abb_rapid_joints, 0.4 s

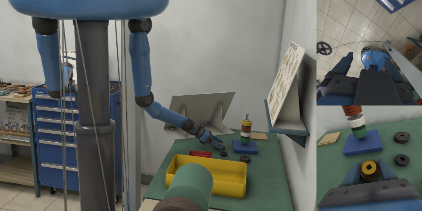R joints 70 -2 64 -78 -29 -85, 135 -674 846, -20 -85 -50, -97 23 0, 57. L joints -2 15 93 0 -108 2, 523 199 998, 0 0 -100, 0 -100 0, 94. Torso joints 838. Base. Camera -1531 -89 1568, 95 -13 -28, -13 -99 2
T_ROB_R: MoveAbsJ [69.7,-2.1,64.3,-78.3,-29.4,-85.1], vmax, fine, tool0;
T_ROB_R: g_MoveTo 57.0;
T_ROB_L: MoveAbsJ [-2.1,15.0,92.7,0.0,-107.6,2.1], vmax, fine, tool0;
T_ROB_L: g_MoveTo 94.0;
Set_torso [837.9];
Set_base [0.0,0.0,0.0];

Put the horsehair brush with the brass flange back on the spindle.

T_ROB_R: MoveAbsJ [70.6,-5.6,79.8,-59.6,-33.1,-107.2], vmax, fine, tool0;
T_ROB_R: g_MoveTo 49.1;
Set_base [-0.1,0.1,0.0];
